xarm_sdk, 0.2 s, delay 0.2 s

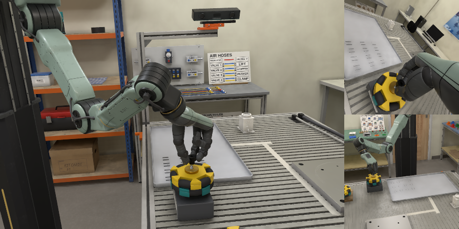R 624 -264 166, 0 0 -100, 69 72 0, 17, tips 20 38 149, 30 73 150, 8 74 150, -13 52 67. Base. Camera 687 -980 517, -15 94 -30, 99 14 -4
arm.set_servo_cartesian([623.7, -263.6, 166.5, 179.7, 0.1, 136.1])
arm.set_gripper_position(123)
arm.move_thumb(19.5, 38.0, 148.7)
arm.move_index(30.4, 73.2, 150.0)
arm.move_middle(7.6, 74.2, 149.6)
arm.move_ring(-13.4, 51.6, 67.0)
base.move(0.0, 0.0, 0.0)

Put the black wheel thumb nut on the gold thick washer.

arm.set_servo_cartesian([623.3, -263.1, 158.1, 180.0, -0.9, 136.1])
arm.set_gripper_position(14)
arm.move_thumb(18.5, 48.0, 145.8)
arm.move_index(29.6, 68.3, 148.7)
arm.move_middle(7.5, 69.2, 147.6)
